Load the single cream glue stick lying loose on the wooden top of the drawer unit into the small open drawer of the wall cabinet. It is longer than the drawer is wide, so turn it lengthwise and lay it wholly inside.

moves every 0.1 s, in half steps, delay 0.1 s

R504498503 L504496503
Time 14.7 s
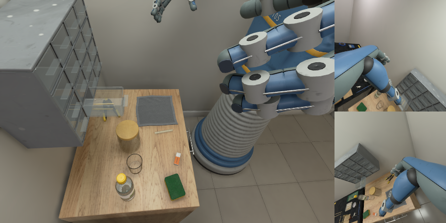C551 R513579460492553416410533529154t526483696i537667699m507668700r478668694e591438519 L530527310421552533538501592153t526517696i537333699m507332700r478331694e620430397

Li499500500m500503500
Li496500500m500531498r500517502
Li493500499m501569477r500566490
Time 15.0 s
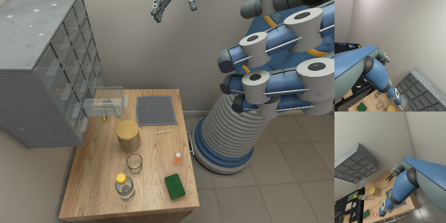C551 R513579460492553416410533529154t526483696i537667699m507668700r478668694e591438519 L530527310421552533538501592153t526517696i537333698m507333700r478331694e620430397

Li492500499m503584440r502592454
Li494499499m503559434r504576417
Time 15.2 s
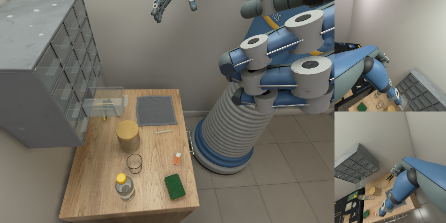C551 R514579460492553416410533529154t526483696i537667699m507668700r478668694e591438519 L530527310421552533539501592130t526517696i531334698m508390685r478382690e620430397

Lm502524455r504533429
Li499500500
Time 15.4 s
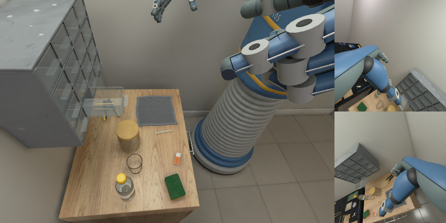C551 R513579460492553416410533529154t526483696i537667699m507668700r478668694e591438519 L530527310421552533538500592113t526517696i528333697m510425643r480430644e620430397

Lm501501491r500500490
Lt500499500i500501500m501500493
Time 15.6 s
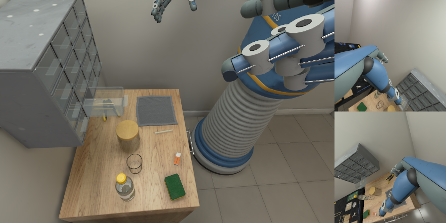C551 R514579460492553416410533529154t526483696i537667699m507668700r478668694e591438519 L530527310421552533538501592110t527518696i527332697m510430626r482435608e620430397

L486504509496500502500t500491502i500509503r500500499
L461514516494502505500t500486502i500514502m500500498
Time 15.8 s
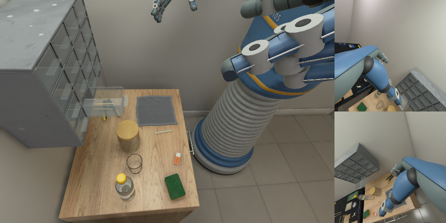C551 R513579460492553416410533529154t526483696i537667699m507668700r478668694e591438519 L530527310421552533538501592110t527518696i527333698m511430622r482436607e620430397

L431528527490502507500t500487501i500517501e417544516
L411538532488502508500t500492500i499511499e407554518
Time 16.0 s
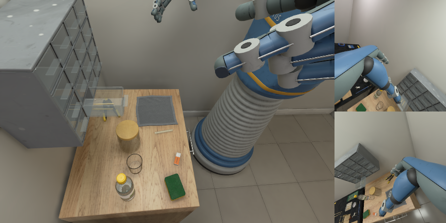C551 R514578460492553416410533529154t526483696i537667699m507668700r478668694e591438519 L527528311421552532539503592098t526510698i527342700m511430620r482436607e617432398

L403550538488502508500i499511500e419546503
L403558543489500510500i500514500e438534481
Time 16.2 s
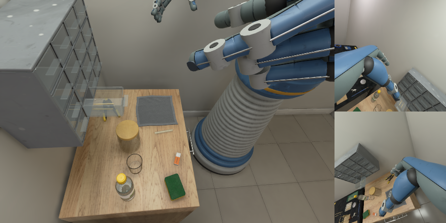C551 R513579460492553416410533529154t526483696i537667699m507668700r478668694e591438519 L518532313420551531540507591085t526502700i527352699m511430620r482436607e608436400

L410566544489496510500t500496498i500513500e447528468
L417572545490494507500t500490500i500512500e445532464
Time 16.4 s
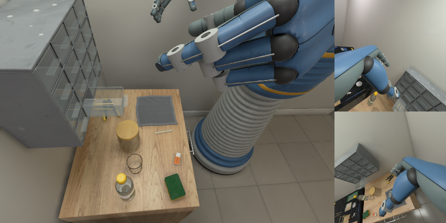C551 R513579461492553416410533529154t526483696i537667699m507668700r478668694e591438519 L508537317419550530540512591080t527501698i526360700m511430620r482436607e603439398

L422580545492494506500t500488500i500513498e440536463
L425586547495492503500t500488500i501512493e436542460
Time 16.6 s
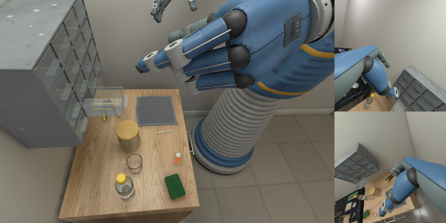C551 R513579460492553416410533529154t526483696i537667699m507668700r478668694e591437519 L500544320417549526538516591071t527496698i526368700m511430620r482436607e598442396

R501498502 L432594548496490502500t500489500i503512485e433550468
L442598550497488499500t500489500i504511482e431556478
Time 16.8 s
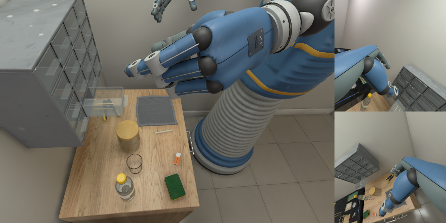C551 R514579461492553416410533529154t526483696i537667699m507668700r478668694e591437519 L492552324415548523536519591058t527489698i527378696m511430620r482436607e593445392

L459604553498486496500t500489500i503510488e431562491
L476604556499486494500t500489495i501510495e438560497
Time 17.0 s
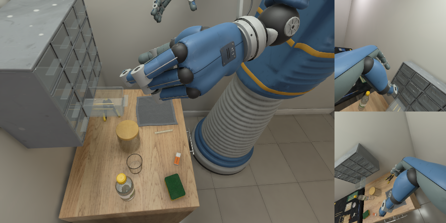C551 R513579461492553416410533529154t526483696i537667699m507668700r478668694e591437519 L486562328415548519532520593047t527482698i530387684m511430620r482436607e587450391

L493608559502486490500t502489489i501508499e448556494
L504608558502484486500t502489483e454552493
